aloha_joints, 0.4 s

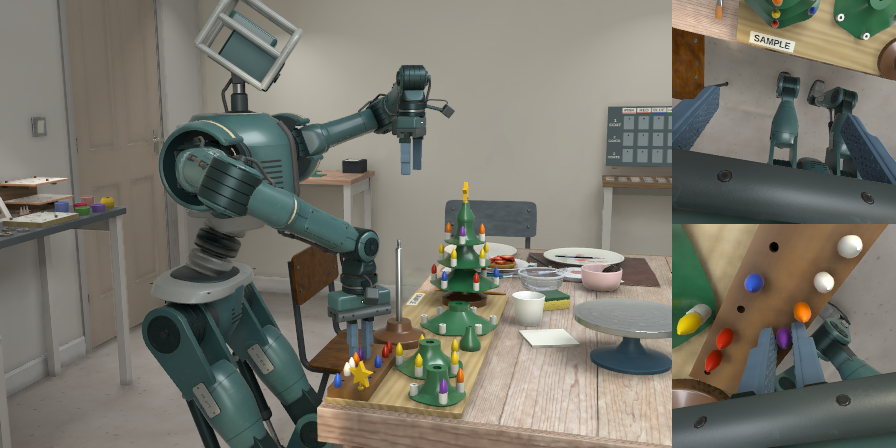R joints 93 56 -120 116 -102 64 -73, 380 -245 43, 0 1 -100, -70 -71 -1, 16. L joints 111 54 -82 115 113 -107 65, 370 219 345, 0 -1 -100, 1 -100 1, 110. Torso joints 370. Base. Camera 787 -1558 535, -32 93 -18, 95 32 -2
[1.932, 0.951, -1.425, 2.006, 1.968, -1.866, 1.140, 1.00, 1.617, 0.976, -2.097, 2.030, -1.776, 1.118, -1.270, 0.14, 0.370, 0.000, 0.000, 0.000]

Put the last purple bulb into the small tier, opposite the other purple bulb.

[1.932, 0.951, -1.425, 2.006, 1.968, -1.867, 1.140, 1.00, 1.618, 0.972, -2.097, 2.025, -1.773, 1.123, -1.272, 0.07, 0.370, 0.000, 0.000, 0.000]
